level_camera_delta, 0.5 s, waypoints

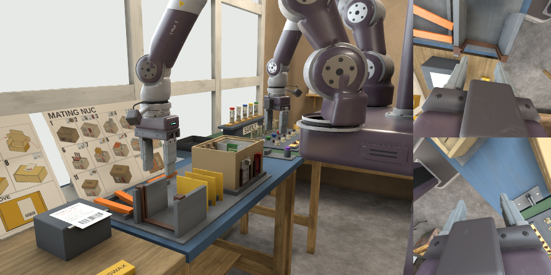R 256 223 1166, 0 100 0, -47 0 88, 70. L -113 225 709, 1 100 1, 85 0 -53, 56. Base. Camera 379, 0 21 98, 100 1 0

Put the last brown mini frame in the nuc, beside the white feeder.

R500500500 L499510498500500501500 B500500500
